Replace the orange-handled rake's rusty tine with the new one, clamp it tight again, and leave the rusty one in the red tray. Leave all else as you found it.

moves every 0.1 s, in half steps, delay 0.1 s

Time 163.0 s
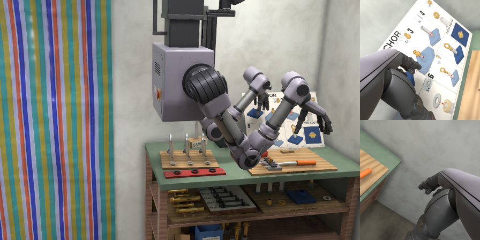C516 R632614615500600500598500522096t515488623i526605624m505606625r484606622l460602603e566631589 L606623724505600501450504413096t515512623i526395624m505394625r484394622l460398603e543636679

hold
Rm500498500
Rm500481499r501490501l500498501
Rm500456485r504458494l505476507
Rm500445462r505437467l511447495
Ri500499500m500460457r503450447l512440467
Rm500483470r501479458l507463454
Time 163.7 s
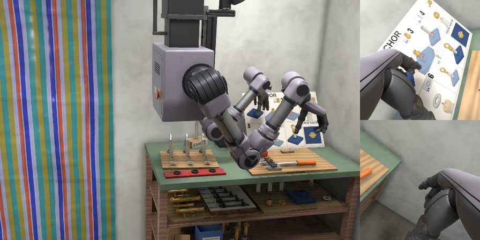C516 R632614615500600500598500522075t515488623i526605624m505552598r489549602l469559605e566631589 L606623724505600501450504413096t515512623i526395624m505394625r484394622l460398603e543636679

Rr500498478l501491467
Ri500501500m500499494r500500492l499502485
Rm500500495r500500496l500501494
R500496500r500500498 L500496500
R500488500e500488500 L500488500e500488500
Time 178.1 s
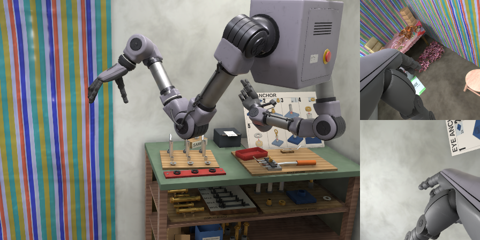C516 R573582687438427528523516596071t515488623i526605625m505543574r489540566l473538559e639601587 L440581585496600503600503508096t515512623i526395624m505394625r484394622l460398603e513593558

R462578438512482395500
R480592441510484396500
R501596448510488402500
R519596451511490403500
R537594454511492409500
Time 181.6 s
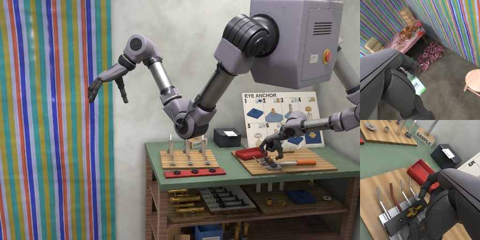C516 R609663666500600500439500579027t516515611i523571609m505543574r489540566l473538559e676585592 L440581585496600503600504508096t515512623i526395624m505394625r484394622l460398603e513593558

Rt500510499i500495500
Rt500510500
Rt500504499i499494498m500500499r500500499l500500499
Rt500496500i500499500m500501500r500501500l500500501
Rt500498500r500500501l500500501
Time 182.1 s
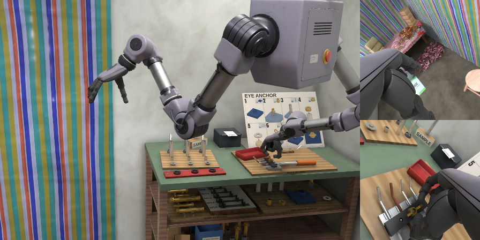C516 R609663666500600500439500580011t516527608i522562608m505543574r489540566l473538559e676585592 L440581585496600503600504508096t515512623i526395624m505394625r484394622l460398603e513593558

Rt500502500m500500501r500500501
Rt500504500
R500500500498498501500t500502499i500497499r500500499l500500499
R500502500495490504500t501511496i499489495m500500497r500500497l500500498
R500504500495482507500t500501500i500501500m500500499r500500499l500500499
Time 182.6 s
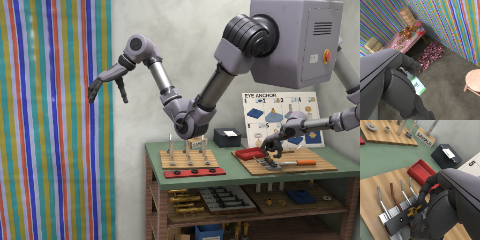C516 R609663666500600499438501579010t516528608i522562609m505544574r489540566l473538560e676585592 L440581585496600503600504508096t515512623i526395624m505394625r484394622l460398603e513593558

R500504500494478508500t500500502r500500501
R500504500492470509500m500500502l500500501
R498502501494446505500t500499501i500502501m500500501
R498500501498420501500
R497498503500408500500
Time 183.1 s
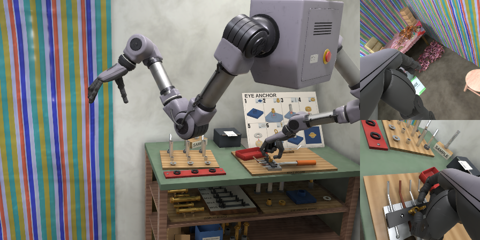C516 R609664665496600493415501552009t516530609i522564609m505544574r489540566l473538560e684581605 L440581585496600503600503508096t515512623i526395624m505394625r484394622l460398603e513593558

R496498501498408501500
R494496499497424500500
R497496500498444501500
R499500498498468501500
R500500500
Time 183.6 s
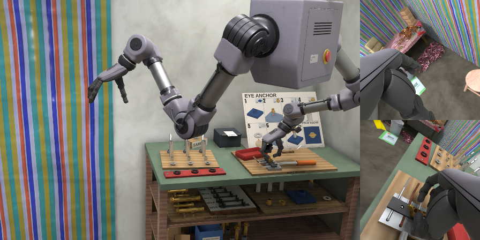C516 R608663665501600492401500488009t516530609i522564609m505544574r489540566l473538560e686576629 L440581585496600503600504508096t515512623i526395624m505394625r484394622l460398603e513593558

hold
hold
R498512501
R498522501499502498500t500503500i500499500
R497522500t500506500i500495500
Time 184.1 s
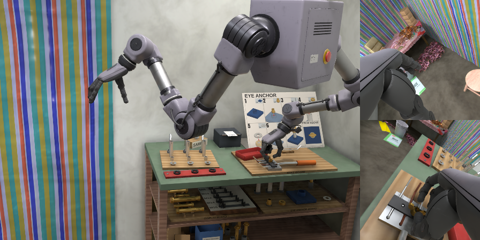C516 R608665666501600491401500486009t516530609i522564609m505544574r489540566l473538560e685577630 L440581585496600503600504508096t515512623i526395624m505394625r484394622l460398603e513593558

R500514500
R500508500t500501500i500495500
Rt500497500i500495500
R499506498t500498500i500499500
R502508499t501509496i499493496m500500498r500500498l500500499
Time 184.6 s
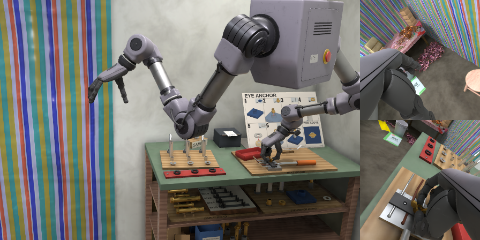C516 R608668666502600491401500487004t516532608i522557610m505544574r489540566l473538560e683580628 L440581585496600503600504508096t515512623i526395624m505394625r484394622l460398603e513593558

R502510499t503520490i499485489m500500497r500500497l500500497
R503512500500498500500t504526485i498480484m500500497r500500497
R501514502500490500500m500500497r500500497l500500497
R501514502500478500500t504525486i498479485m500500497r500500497l500500498
R498512501502462499500m500500497r500500497l500500498
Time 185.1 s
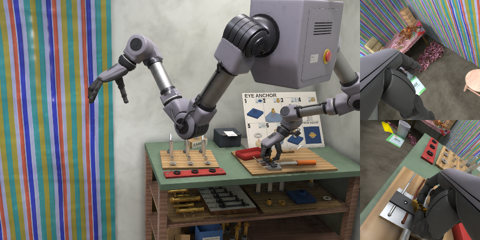C516 R608668666502600491402500482004t516532607i522558608m505544570r489540562l473538556e682581628 L440581585496600503600503508096t515512623i526395624m505394625r484394622l460398603e513593558

R500512500502450499500m500500497r500500497l500500498
R499512498500446500500
R500512497500444500500m500500497r500501497l500501498
R500512497500446500500
R500512497500448500500m500500497l500501498
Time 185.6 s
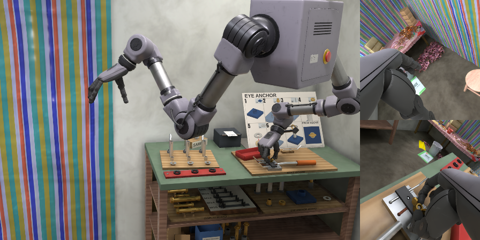C516 R607668666505600494419501441003t519532607i522557608m505544565r488541558l473538553e674586632 L440581585496600503600504508096t515512623i526395624m505394625r484394622l460398603e513594558

R500512497500454500500m500501498r500501499
R500512497500468500500
R502512499499482498500r500501499l500501499
hold
hold
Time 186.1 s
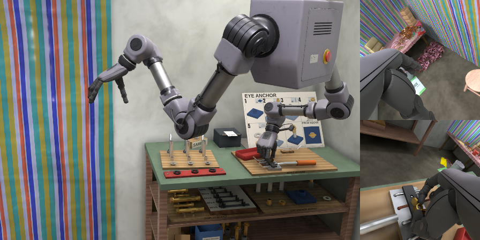C516 R607668665507600495440500420004t519532607i522558608m505545563r488542556l472539551e665592633 L440581585496600503600504508096t515512623i526395624m505394625r484394622l460398603e513593558

R502512499500484500500
R500510497500464500500
R500510497500444500500
R500510497500432500500
R500510497500434500500
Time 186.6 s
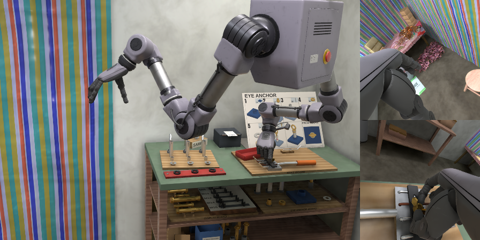C516 R607668665508600498466500406004t518533608i522558608m505545563r488542556l472540551e658596632 L440581585496600503600504508096t515512623i526395624m505394625r484394622l460398603e513593558

R500510497500450500500t501519491i499483490
R502508499500484500500t500507497i499494497
R501504502500518500500t500499500i500500501
R501496502500534500500i500501500
R501486502500536500500t501498500i500501500
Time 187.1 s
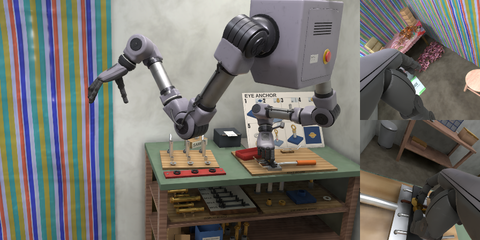C516 R607668665508600499483501401004t518532607i522558608m505545563r488542556l472540551e651600630 L440581585496600503600504508096t515512623i526395624m505394625r484394622l460398603e513594558

R501474502500536500500i500502500
R503470503500542500500t500497500i500504500m500500501r500500501l500500501
R503480503500566500500t498499501i500504501m500499505r500499505l500499504
R503494503498592501500m500500506r500497506l500499504
R505500503498608501500t498500501m500500506r500498507l500499505
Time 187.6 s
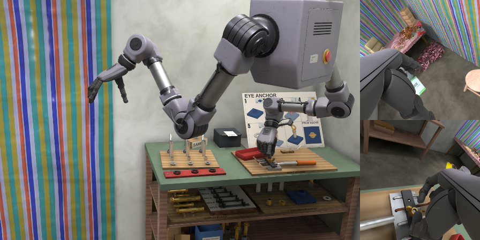C516 R607663665508600496440501420009t518529608i522562609m505544566r488542559l473539553e666591635 L440581585496600503600503508096t515512623i526395624m505394625r484394622l460398603e513593558

R505500503501610502500i500501500m500500505r500499505l500499504
R504500502501610502500t499500500m500499505r500500504l500499504
R503500500501610502500
R503500500503610503500
R503500497503608503500
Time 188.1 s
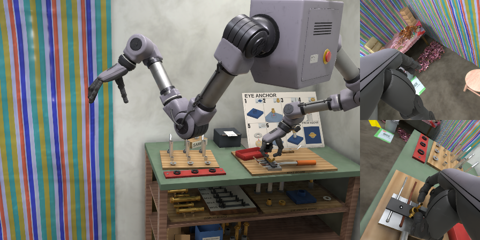C516 R608663666501600490400502506009t516529609i522563609m505544574r489540566l473538559e687576628 L440581585496600503600503508096t515512623i526395624m505394625r484394622l460398603e513593558

R505500496503610500500
R503500497503610500500
R503502497503610500500
R503502495503610497500
R502502496503610497500
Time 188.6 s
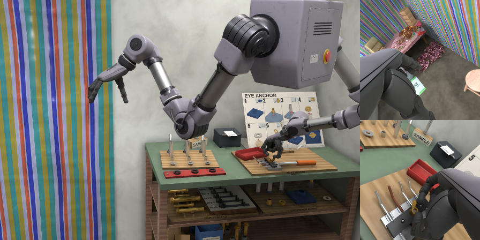C516 R609663666492600494452501587009t516529609i522563609m505544574r489540566l473538559e679583595 L440581585496600503600504508096t515512623i526395624m505394625r484394622l460398603e513593558

R499500496503606497500
R500500497502592499500
R499500498502570499500
R502500499502542499500
hold
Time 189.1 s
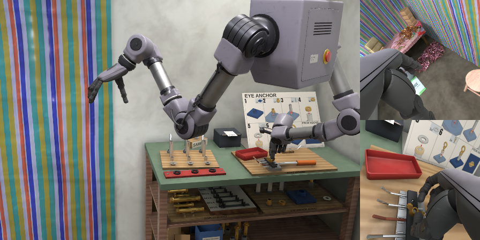C516 R609663665491600502529501596009t516529609i522563609m505544574r489540566l473538559e656592578 L440581585496600503600504508096t515512623i526395624m505394625r484394622l460398603e513593558

R502500499500502497500
hold
hold
R500514500500502500500
R498524501t500502500i500499501
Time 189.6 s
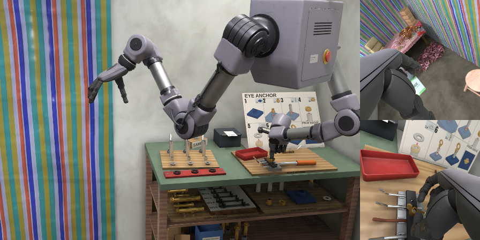C516 R609663665492600503532500595009t516529609i522563609m505544574r489540566l473538559e654593578 L440581585496600503600504508096t515512623i526395624m505394625r484394622l460398603e513593558

R498524501t500505500i500496501
R500516500i500495500
R502510499500496500500t500504500i500494500
R500504500500490500500i500495500
R502504499500478500500t500502498i499496497
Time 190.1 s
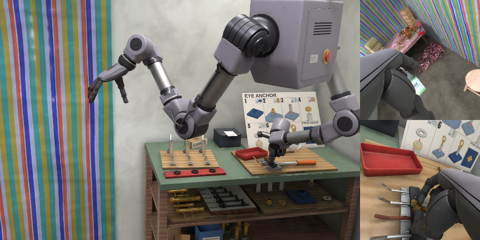C516 R609668665492600503531500595002t516534609i522559610m505544574r489540566l473538559e653594579 L440581585496600503600504508096t515512623i526395624m505394625r484394622l460398603e513593558

R502508499500466500500t502512493i499488491m500500497r500500498l500500498
R502512499500462500500t503521487i498480484r500500497
R500514500498456501500t503523486i498478484m500500497r500500497l500500497
R498514501497430500500t502524487m500500497r500500497
R498512501499404498500i498478485m500500497r500500497l500500498
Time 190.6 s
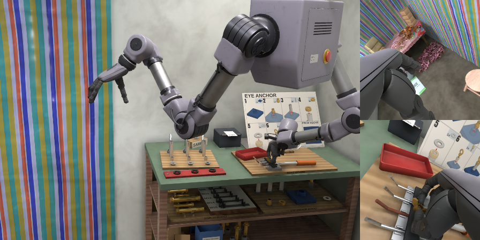C516 R609668665491600500496500600003t517533607i522558608m505544571r489540563l473538557e661591581 L440581585496600503600503508096t515512623i526395624m505394625r484394622l460398603e513593558

R498512501500396500500m500500497r500500497l500500498
R497512503500402500500m500500497r500500497l500500498
R496512501499404498500
R496512501499402498500m500500497r500501498l500501498
R496512501500398500500
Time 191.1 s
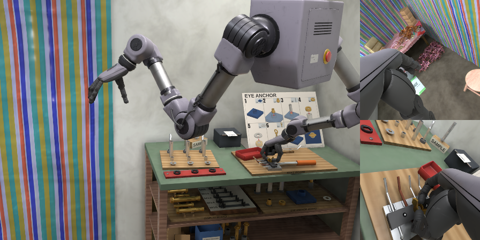C516 R609668666496600493419501558003t517533607i522558608m505544566r489540559l473538554e680584601 L440581585496600503600503508096t515512623i526395624m505394625r484394622l460398603e513593558

R494512499500394500500
R493512498497388500500m500501498r500501498l500501498
R495512497497388500500
R493512495498386501500
R493512495498386501500r500501500l500501500
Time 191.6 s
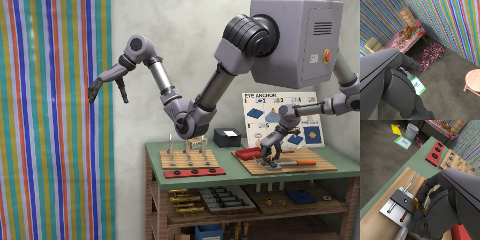C516 R608668666504600493407501464003t517533607i522558608m505545563r488542556l472539551e680582629 L440581585496600503600504508096t515512623i526395624m505394625r484394622l460398603e513593558

R495512494498388501500
R495512494498386501500
R496512493498394501500
R496512493499412498500
R496510495499448498500t501514494i499487493
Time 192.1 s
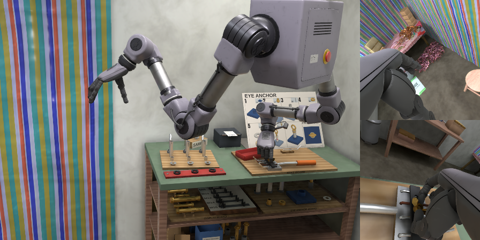C516 R608668665508600499478501402003t517533607i522558608m505545563r488543556l472540551e656597631 L440581585496600503600504508096t515512623i526395624m505394625r484394622l460398603e513594558

R497508497498494501500t500501500i500498500
R499502498498524501500t500499500i500501500
R500494500500532500500
R500482500500534500500t500499500i500502500
R500472500500536500500t500499500i500502500
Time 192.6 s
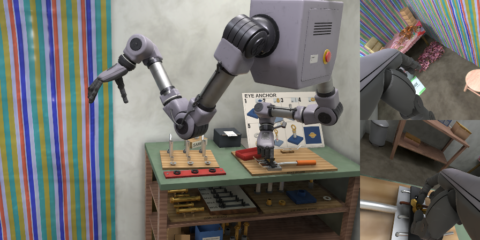C516 R607667665509600499475501403005t517532607i522559608m505545563r488543556l472540551e654598631 L440581585496600503600504508096t515512623i526395624m505394625r484394622l460398603e513594558

R501474502500552500500t499498500i500503500m500499503r500499502l500499502
R500486503500578500500t499498501i500503501m500499507r500499505l501498505
R503496503498600501500m500498507r500498506l501498506
R504500505500610503500i500502501m500500506r500498506
R505500503501610502500m500500505r500499505l500500503
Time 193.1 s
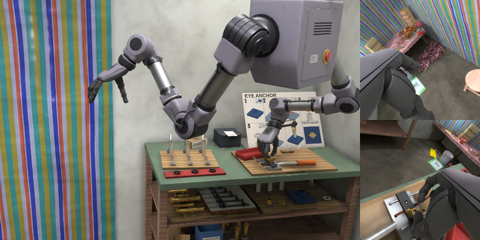C516 R608663665507600493420501440008t516530608i522563609m505543570r489541562l473538557e673586635 L440581585496600503600503508096t515512623i526395624m505394625r484394622l460398603e513593558

R503500500501608502500l500500502
R504500499503610503500
R504500499503608503500
R503500497501606502500
R503500497503608500500
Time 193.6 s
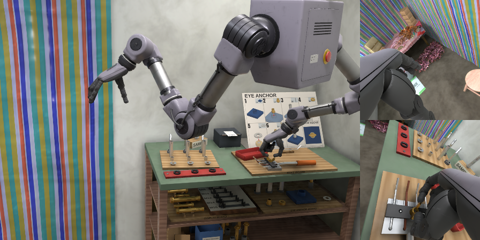C516 R609663666498600491406501534009t516530608i522564609m505543574r489540566l473538559e688576620 L440581585496600503600503508096t515512623i526395624m505394625r484394622l460398603e513593558

R503502497503610500500
R502502496503608500500
R502500496503608497500
R501500494503610497500
R499500496503602497500
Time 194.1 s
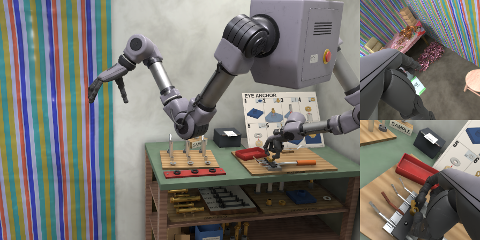C516 R609663665491600497477501597009t516530608i522564609m505543574r489540566l473538559e672586587 L440581585496600503600504508096t515512623i526395624m505394625r484394622l460398603e513593558

R500502497502584499500
R500500500502560499500
R500500500500530497500
R500500497500508497500
hold
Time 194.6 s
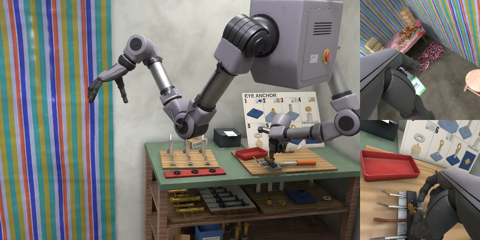C516 R609663665491600502531501595009t516530608i522564609m505543574r489540566l473538559e654593578 L440581585496600503600504508096t515512623i526395624m505394625r484394622l460398603e513593558

R500500500
R501506502500502500500
R501518502500504500500
R502524499500506500500t500503500i500497500
R500520500t499505500i499495500
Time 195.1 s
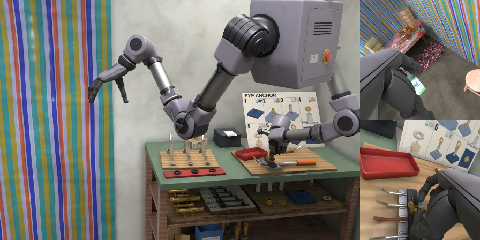C516 R609665665492600503534500594009t516530608i522563610m505543574r489540566l473538559e653593578 L440581585496600503600504508096t515512623i526395624m505394625r484394622l460398603e513593558

R500514500500500500500
R500508500500494500500i500495500
R502504499500484500500t500502500i500501500
R502506499500472500500t501501499i500496498
R502508499500464500500t502511494i499488492m500500498r500500498l500500498
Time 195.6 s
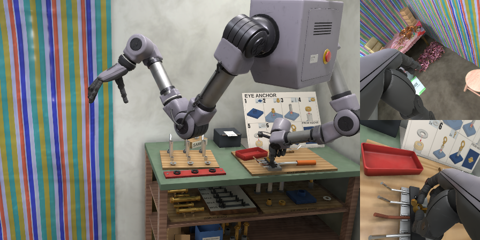C516 R609668665492600502527500596002t515535608i522559610m505543574r489540566l473538559e654593579 L440581585496600503600504508096t515512623i526395624m505394625r484394622l460398603e513593558

R501512502500460500500t503519488i498479486m500500497r500500497
R500512500498446501500t503523486i498478484m500500497r500500497l500500497
R498512501497418500500i498478485m500500497r500500497
R498512501499400498500i498478486m500500497r500500497l500500498
R497512503500398500500t502523488m500500497l500500498
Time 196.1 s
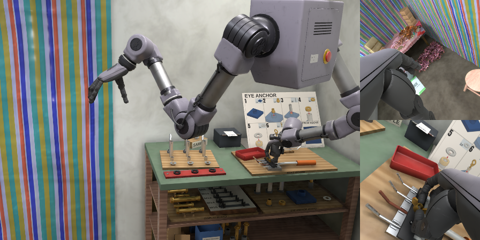C516 R609668666492600497473500596002t516534607i522559608m505543569r489540562l473538556e666589584 L440581585496600503600503508096t515512623i526395624m505394625r484394622l460398603e513593558

R496512501500400500500m500500497r500501497l500500498
R496512501500402500500
R494512499499402498500t503523487i498478485m500500497r500501497l500501498
R496512498499396498500
R495512497497390500500
